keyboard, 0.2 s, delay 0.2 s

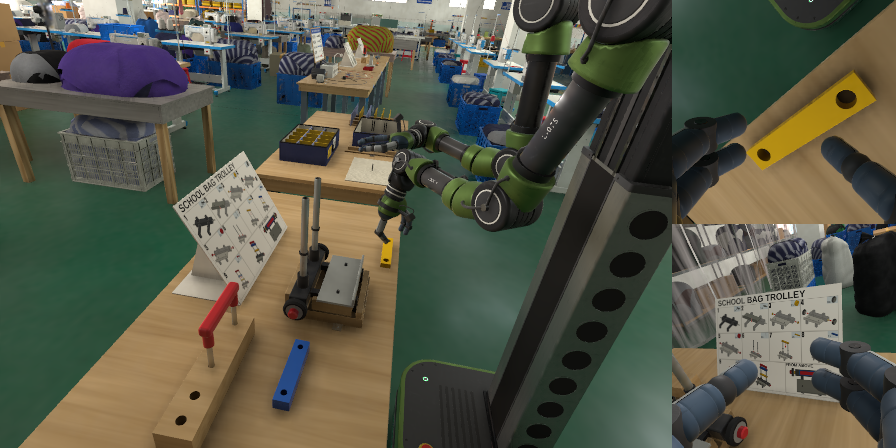R 116 361 1145, -96 15 -23, -20 14 97, 36, tips 0 -27 145, 12 26 147, -12 26 146. L 222 591 1020, 23 95 23, -81 32 -49, 50, tips 0 34 145, 12 -33 146, -12 -33 147. Base. Camera 685, 3 49 87, 100 -7 0

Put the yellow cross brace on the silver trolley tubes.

L> a2 f8 w8 k3 e5 j5
